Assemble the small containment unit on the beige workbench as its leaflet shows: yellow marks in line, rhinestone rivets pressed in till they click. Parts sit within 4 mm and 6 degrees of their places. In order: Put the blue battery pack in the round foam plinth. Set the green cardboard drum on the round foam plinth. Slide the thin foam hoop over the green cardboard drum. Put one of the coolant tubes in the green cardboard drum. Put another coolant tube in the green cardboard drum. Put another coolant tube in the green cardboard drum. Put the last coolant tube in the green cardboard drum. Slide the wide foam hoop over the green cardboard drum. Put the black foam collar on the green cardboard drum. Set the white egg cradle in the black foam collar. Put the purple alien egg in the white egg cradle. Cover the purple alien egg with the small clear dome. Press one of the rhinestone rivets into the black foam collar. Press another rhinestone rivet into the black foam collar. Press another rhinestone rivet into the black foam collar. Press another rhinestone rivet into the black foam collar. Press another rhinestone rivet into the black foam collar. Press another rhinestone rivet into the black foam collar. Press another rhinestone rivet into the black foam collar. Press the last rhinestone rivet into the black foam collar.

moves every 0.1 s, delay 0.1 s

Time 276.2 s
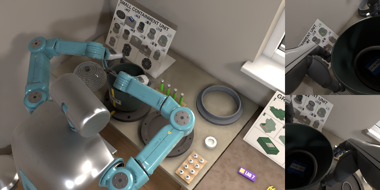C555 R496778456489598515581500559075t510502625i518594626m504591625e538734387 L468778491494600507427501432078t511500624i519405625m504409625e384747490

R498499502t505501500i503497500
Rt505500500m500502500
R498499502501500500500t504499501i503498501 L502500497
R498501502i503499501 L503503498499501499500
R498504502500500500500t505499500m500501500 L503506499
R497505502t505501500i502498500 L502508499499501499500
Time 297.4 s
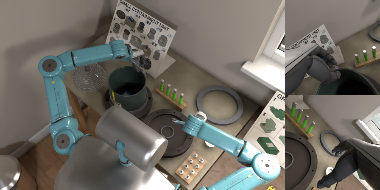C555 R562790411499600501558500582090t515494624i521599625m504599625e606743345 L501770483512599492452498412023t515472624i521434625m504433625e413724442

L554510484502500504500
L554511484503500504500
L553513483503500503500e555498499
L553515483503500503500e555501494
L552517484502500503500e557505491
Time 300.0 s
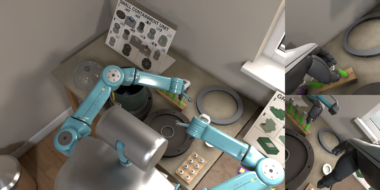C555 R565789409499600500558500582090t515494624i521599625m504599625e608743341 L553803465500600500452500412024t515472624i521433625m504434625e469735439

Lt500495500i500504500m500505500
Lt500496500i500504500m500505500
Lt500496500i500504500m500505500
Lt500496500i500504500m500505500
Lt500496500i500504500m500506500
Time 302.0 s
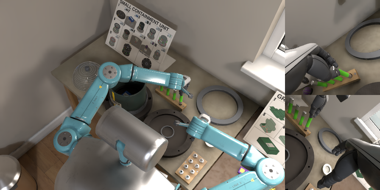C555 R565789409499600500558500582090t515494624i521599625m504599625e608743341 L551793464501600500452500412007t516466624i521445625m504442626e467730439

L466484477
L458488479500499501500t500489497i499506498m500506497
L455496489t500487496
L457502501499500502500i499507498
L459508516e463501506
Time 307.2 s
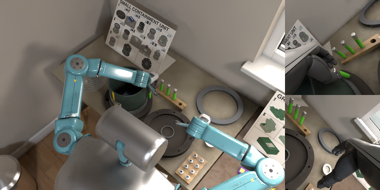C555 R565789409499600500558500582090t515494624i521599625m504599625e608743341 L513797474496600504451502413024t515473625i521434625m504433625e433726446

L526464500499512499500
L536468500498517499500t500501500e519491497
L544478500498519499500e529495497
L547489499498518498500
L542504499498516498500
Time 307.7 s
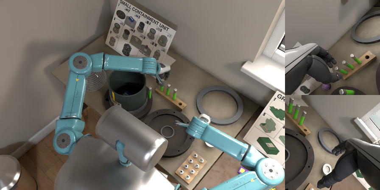C555 R565789409499600500558500582090t515494624i521599625m504599625e608743341 L531781474498600502430500428028t515475624i521432625m504432625e444723444

L534515499499515499500
L522522500499512499500
L512523500499508499500
L505515500
hold
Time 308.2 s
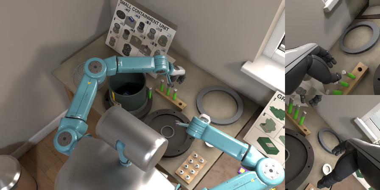C555 R565789409499600500558500582090t515494624i521599625m504599625e608743341 L544790473500600500417499444028t515475624i521432625m504432625e453732445

hold
hold
hold
L499509500
L499517499
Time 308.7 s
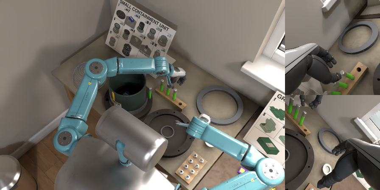C555 R565789409499600500558500582090t515494624i521599625m504599625e608743341 L544790473500600500417500444028t515475624i521432625m504432625e453732445

L499523499
L500522500e503509501
L500520500e502506500
L500516500
L500509500
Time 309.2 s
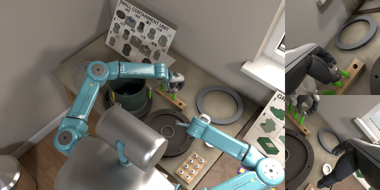C555 R565789409499600500558500582090t515494624i521599625m504599625e608743341 L544802473500600500417500444028t515475624i521432625m504432625e454737445

hold
L500500500
Lt500497500i500501500m500503500
Lt500494500i500504500m500505500
Lm500505500
Lt500495500i500504500m500506500
Lt500496500i500504500m500506500
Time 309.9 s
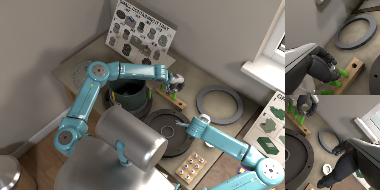C555 R565789409499600500558500582090t515494624i521599625m504599625e608743341 L544803473500600500417500444020t515470625i521435625m504436626e454738445

Lt500496500i500504500m500506500
Lt500495500i500504500m500506500
Lt500497500i500504501m500503500
Lt500500499i500504500m500500499
Lt500501499i500505500
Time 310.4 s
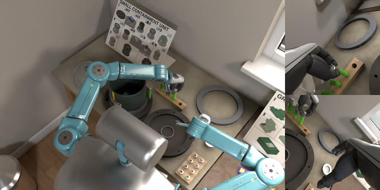C555 R565789409499600500558500582090t515494624i521599625m504599625e608743341 L544803473500600500417500444010t515466625i521440626m504442626e454738445

Lt500497499i500502499m501503499
Lt501490498i499504499m501505499
Lt501486497i499505498
Lm500505498
Li500506498
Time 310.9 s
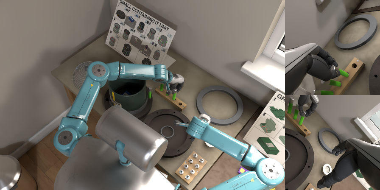C555 R565789409499600500558500582090t515494624i521599625m504599625e608743341 L544803473500600500417500444008t516465625i521442626m504443626e454738445

Li500507498
L500499500
L500492500
L500482500i499507497m500506497
L499472497500502500500t500488496
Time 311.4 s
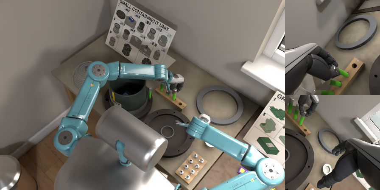C555 R565789409499600500558500582090t515494624i521599625m504599625e608743341 L544801473500600500417500444007t516465625i522442626m504443626e453736445

L498467492500504500500
L494468482500510500500
L489471472500515500500e480485501
L484478466500518501500t500488496e476487501
L480484464500518501500t500486495i499508497m501506497e472491501
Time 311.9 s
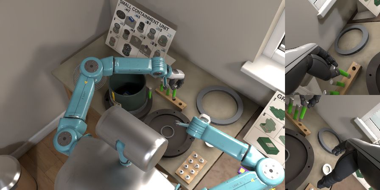C555 R565789409499600500558500582090t515494624i521599625m504599625e608743341 L540785464500600501409500459007t516465625i521442625m503443625e445729446

L475491464500518501500e471494501
L471495465499519500500m501507497e466499501
L467500468499519501500
L464503471500519501500
L462507476500519501500
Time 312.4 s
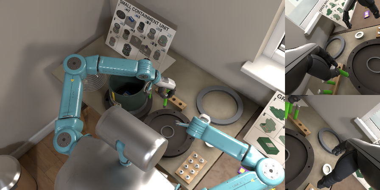C555 R565789409499600500558500582090t515494624i521599625m504599625e608743341 L525782447499600501400499491006t516464624i521442625m503443626e428729446

L459510480500518501500
L457512485500518501500
L457513490500519500500e462514492
L456514495499519500500
L456514499499519501500
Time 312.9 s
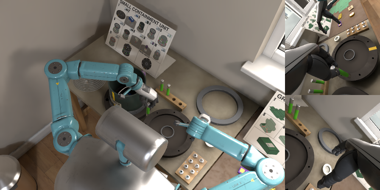C555 R565789409499600500558500582090t515494624i521599625m504599625e608743341 L504787439500600503403500524006t516464624i521442625m503443626e407736443

L458514502500518501500
L462514505500516501500
L470514506500511501500
L479513506
L489508503500502501500
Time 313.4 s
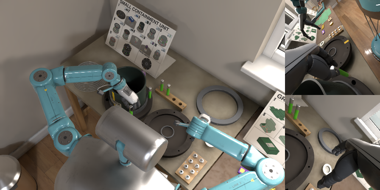C555 R565789409499600500558500582090t515494624i521599625m504599625e608743341 L485794441501600503412499548006t516464624i521442625m503443626e395743438

L496503501t499487496
hold
hold
L500500501
L500501503500500499500
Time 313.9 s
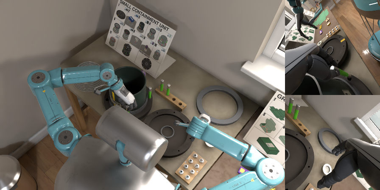C555 R565789409499600500558500582090t515494624i521599625m504599625e608743341 L483795442500600503413498549006t516465624i521443625m503444625e395743438

L500503505
L500503506
L500503504
L500504502
L500505500i500507498m501508496
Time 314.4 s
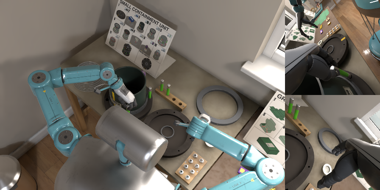C555 R565789409499600500558500582090t515494624i521599625m504599625e608743341 L483796444501600503413499549006t516465624i521443625m503444625e395744438

L500506500
L500506500
L500506500
L500505500e500498500
L500505500
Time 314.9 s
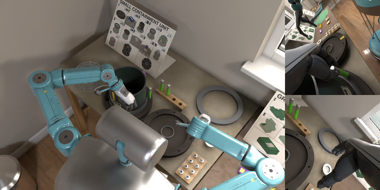C555 R565789409499600500558500582090t515494624i521599625m504599625e608743341 L483800444501600503413499549006t516465625i522443625m504444625e395745438

L500505500
L499505500
L499504500
L500504500
hold
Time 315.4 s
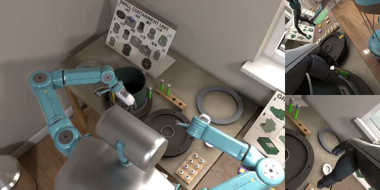C555 R565789409499600500558500582090t515494624i521599625m504599625e608743341 L483802444501600503413499549006t516465625i522443625m504444625e395745438

L500500500
L499500500500500500500
hold
hold
hold
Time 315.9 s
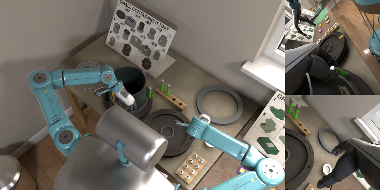C555 R565789409499600500558500582090t515494624i521599625m504599625e608743341 L483802444501600503413499549006t516465625i522443625m504444625e395745438

hold
Lt499490497i499504498m501506497
Lt500497499i500501499m500502499
Lt500501500i500499500m500499500
Lt500501500i500499500m500499500
Lt500502500i500498500m500498500
Lt500502500i500498500m500498500
Lt500506500i500494500m500493500
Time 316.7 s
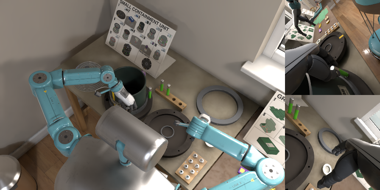C555 R565789409499600500558500582090t515494624i521599625m504599625e608743341 L483802444501600503413499549011t516467625i522441625m504441625e395745438

Li500493501m500492500
Li499495500m500494500
hold
hold
hold
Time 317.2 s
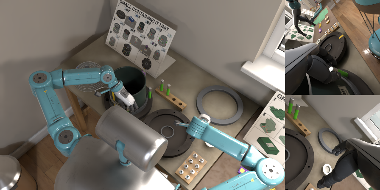C555 R565789409499600500558500582090t515494624i521599625m504599625e608743341 L483802444501600503413499549023t516473625i521434625m504434625e395745438

L500498500t499500500
L500491498
L501481497500499500500t500502500i500498500m500498500
L502472496500497500500i500497500
L503466496500493500500
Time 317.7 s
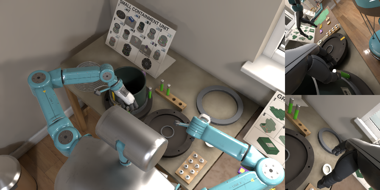C555 R565789409499600500558500582090t515494624i521599625m504599625e608743341 L483796443501600503412499548025t515473625i521434625m504433625e395744438

L506466498500488500500i500499500
L510468501499484500500
L514471505499482500500e504484501
L517474509499481500500
L520478512500481500500
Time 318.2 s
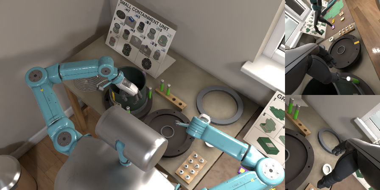C555 R565789409499600500558500582090t515494624i521599625m504599625e608743341 L489778444500600503402499521027t515474625i521432625m504432626e396736438

L522482515500481500500
L524486517500481499500
L525490518500481499500
L526495519500481500500
L526498521500481500500
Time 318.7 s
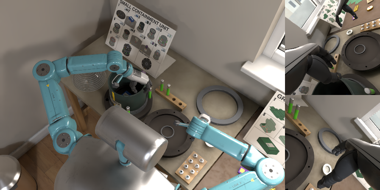C555 R565789409499600500558500582090t515494624i521599625m504599625e608743341 L502772453499600502401499487027t515474625i521432625m504432626e407730442

L525501521500481499500e525490507
L525503521500481499500e526489505
L525506521500481499500e528491506
L525507521500481500500
L524509520500481500500
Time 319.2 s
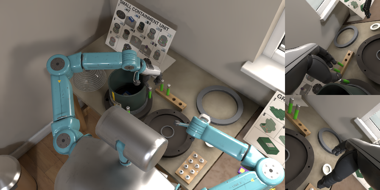C555 R565789409499600500558500582090t515494624i521599625m504599625e608743341 L515773463499600500411499454027t515474625i521432625m504432626e422725445

L523511520500481499500
L523513520500481499500
L522514520500481500500
L523515519501481500500
L522516518501481499500e535503499
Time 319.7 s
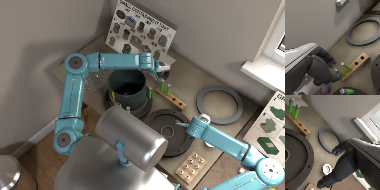C555 R565789409499600500558500582090t515494624i521599625m504599625e608743341 L528780474499600500432499426027t515474625i521432625m504432626e439726446

L520517517501482499500e533502497
L517518515500483499500e531506497
L513519511500488500500
L509519507501494500500
L504512504501498500500
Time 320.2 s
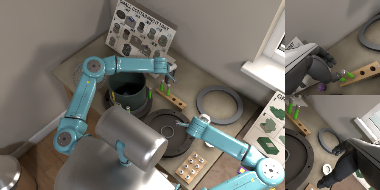C555 R565789409499600500558500582090t515494624i521599625m504599625e608743341 L536789480500600500453500412027t515474625i521432625m504432626e453730444

hold
hold
hold
L500508499
L500517499
L500522499
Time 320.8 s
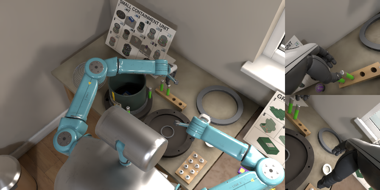C555 R565789409499600500558500582090t515494624i521599625m504599625e608743341 L536793480500600500453500412027t515474625i521432625m504432626e453732445

L501522499
L500519499
L500516500
L500509500
hold
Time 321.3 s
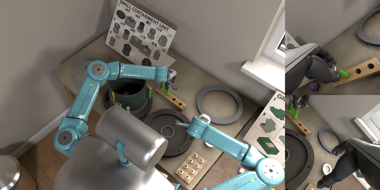C555 R565789409499600500558500582090t515494624i521599625m504599625e608743341 L536802480500600500453500412027t515474625i521432625m504432626e454736445

hold
Lt500496500i500502500m500503500
Lt500494500i500504500m500506500
Lt500494500i500504500
Lt500495500i500504500m500506500
Lt500495500i500504500m500506500
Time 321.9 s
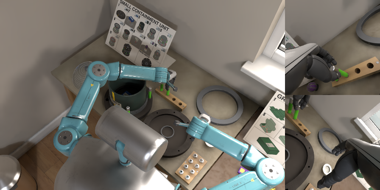C555 R565789409499600500558500582090t515494624i521599625m504599625e608743341 L536803480500600500453500412019t516470625i521435625m504437626e454737445

Lt500495500i500504500m500506500
Lt499495500i500505500m500506500
Lt499500499i500505500m500501499
Li500505500
Li500505500
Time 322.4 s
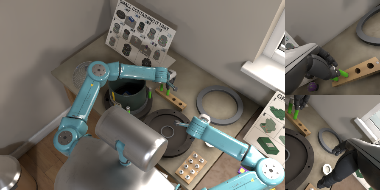C555 R565789409499600500558500582090t515494624i521599625m504599625e608743341 L536802480500600500453500412010t516466625i521441625m503442627e454737445

Lt500498500i500501500m501502500
Lt501492498i500502499m501503499
Lt501488497i500504498m501504499
Lm500504498
Li499505498m500505498
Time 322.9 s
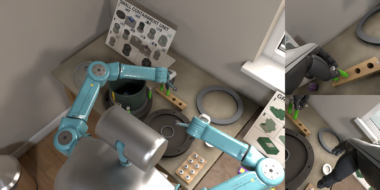C555 R565789409499600500558500582090t515494624i521599625m504599625e608743341 L536803480500600500453500412008t516466624i521444625m504442626e454737445

Lt501490497
L500498500
L500491501
L500481501e499489499
L500469501499497500500e499483497
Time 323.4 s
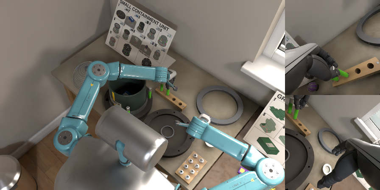C555 R565789409499600500558500582090t515494624i521599625m504599625e608743341 L536800480500600500453500412007t516465624i521444625m504442626e454735445

L500462502499494500500e502479495
L501459505500489500500
L501462508500484501500
L500465512500481501500
L498467516500481500500
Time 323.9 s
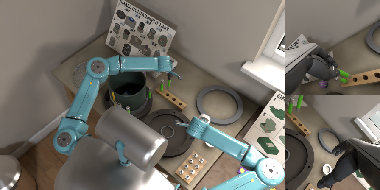C555 R565789409499600500558500582090t515494624i521599625m504599625e608743341 L536783482500600499467499406007t516465624i521444625m504442626e457727442

L493470521500481500500
L489474524500481501500
L483483527500481501500
L479490527501481501500
L474498526501481501500
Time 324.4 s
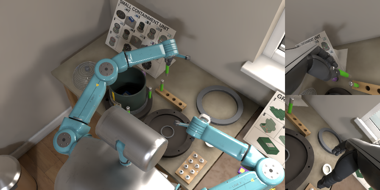C555 R565789409499600500558500582090t515494624i521599625m504599625e608743341 L532768493500600499501499400007t516465624i521444625m504442626e466724438

L472503524500481501500
L470508521500481500500t500491498
L469512519500481500500
L468514516501481501500e499506502
L468516513500481501500
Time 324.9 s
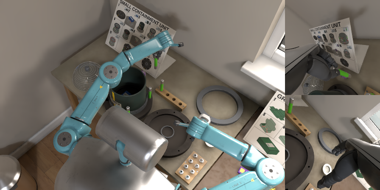C555 R565789409499600500558500582090t515494624i521599625m504599625e608743341 L518770506500600498535498406007t516465625i521444625m504442626e469729437

L468516510500481501500
L468519507500481500500t500491497
L468520505500481500500
L468521502499481501500
L469521499499481501500
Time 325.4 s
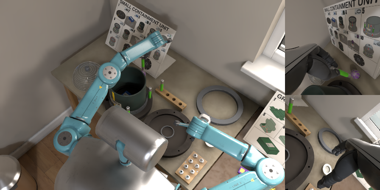C555 R565789409499600500558500582090t515494624i521599625m504599625e608743341 L501780511500600498565499424007t516465625i521444625m504442626e465733440

L469521496500481501500
L471520492500482500500
L474519489499484500500
L480518488499489500500
L486516488500494500500
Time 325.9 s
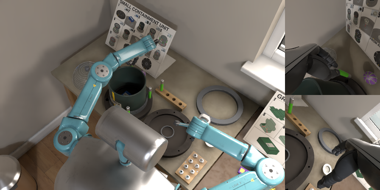C555 R565789409499600500558500582090t515494624i521599625m504599625e608743341 L484791508500600497587498451007t516465624i521444625m504442626e454737445

L493509492
L498503497
hold
hold
hold
L500500499499500500500
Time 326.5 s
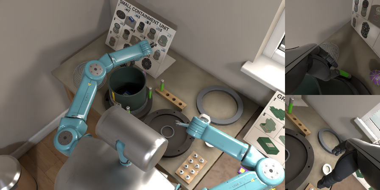C555 R565789409499600500558500582090t515494624i521599625m504599625e608743341 L481795505500600497589499454007t516465624i521444625m504442626e450737446

L500502498498500501500
L500503497
L500503496499500501500
L500503497499500500500e500496499
L500504498e501498500
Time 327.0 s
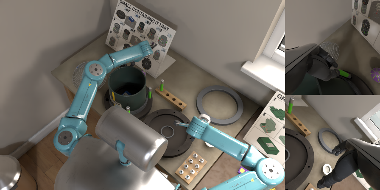C555 R565789409499600500558500582090t515494624i521599625m504599625e608743341 L481796504499600495589498454007t516465624i521444625m504442626e450737446

L501505499
L500506500
L500506500
L500505500
L500505500
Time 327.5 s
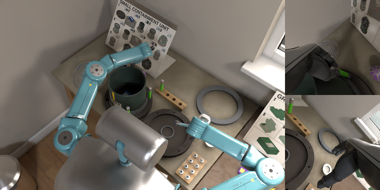C555 R565789409499600500558500582090t515494624i521599625m504599625e608743341 L482799504499600495589498454007t516465624i521444625m504442626e451738446

L500505501
L500505500
L500505500t499491497i500504499m500506497
L500504500
L500504500
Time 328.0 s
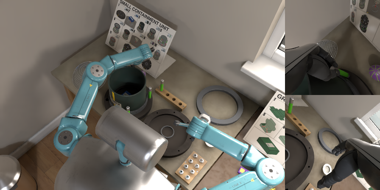C555 R565789409499600500558500582090t515494624i521599625m504599625e608743341 L481801504499600495589498454007t516465624i521444625m504442626e451739446

hold
L500500500t500489496i500504498
hold
Lm501506497
Lt500489497
hold
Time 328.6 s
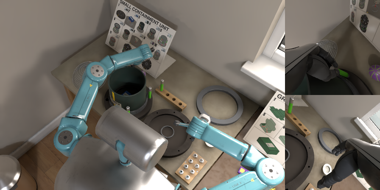C555 R565789409499600500558500582090t515494624i521599625m504599625e608743341 L482802504499600495589498454006t516464624i521445625m504442625e451740446

hold
Lt500492498m500506498
Lt500497499i500501499m500502499
Lt500501500i500499500m500499500
Lt500501500
Lt500502500i500498500m500498500
Lt500502500i500497500m500498500
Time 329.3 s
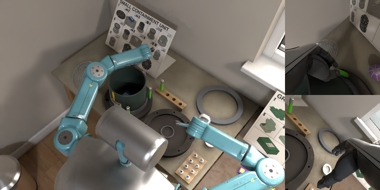C555 R565789409499600500558500582090t515494624i521599625m504599625e608743341 L482802504499600495589498454009t515466624i522443625m504440626e451739446

Lt500505499i500493500m500495499
Lt500505500i500493501m500495500
Li500494501
hold
L500499500m501499500
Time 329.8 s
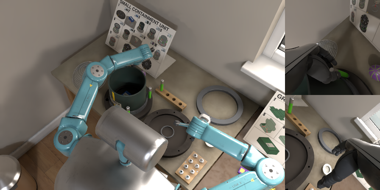C555 R565789409499600500558500582090t515494624i521599625m504599625e608743341 L481802504499600495589498454022t515472624i522435625m503434625e451740446

L500492501
L500482503t500502500i500498500m500499500
L499469505501503500500t500503500i500497500m500498500
L499459505501506500500
L496452502502509500500
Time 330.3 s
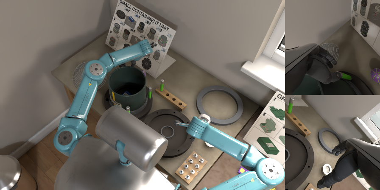C555 R565789409499600500558500582090t515494624i521599625m504599625e608743341 L481790506499600496587498451027t515474624i522432625m504432625e450734446

L493449497502512500500e475467495
L488452487502513499500
L485459479502512499500
L486472477501509499500
L489483480500506500500
